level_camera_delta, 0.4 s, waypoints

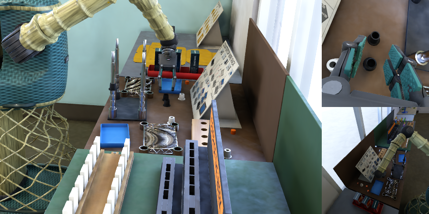R 59 679 1938, -2 76 -65, -100 0 3, 45. Base. Camera 753, 2 38 93, 100 -5 0

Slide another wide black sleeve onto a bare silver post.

R500536501 B500500500
